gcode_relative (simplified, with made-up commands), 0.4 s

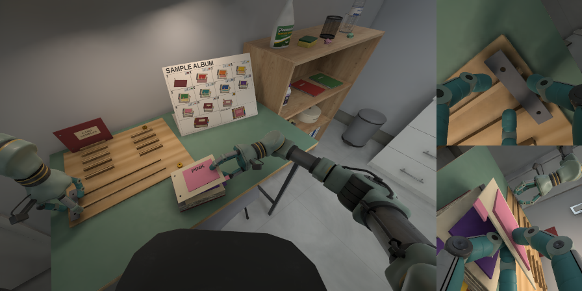R 441 38 86, -42 90 -14, 73 43 53, 0, tips 0 -7 145, 9 6 146, -6 1 145. L 318 474 39, -1 0 -100, -50 87 0, 45, tips 0 30 147, 26 -15 146, -26 -15 146. Base. Camera 105 6 559, 68 4 -73, 5 -100 0

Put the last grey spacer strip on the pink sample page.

T1 G91 G1 X-1.7 Y2.5 Z-4.9 A0.9 B-0.3 C0.0 S17.8
T2 G91 G1 X0.2 Y0.4 Z-10.5 A0.0 B-0.4 C-0.2 S44.5
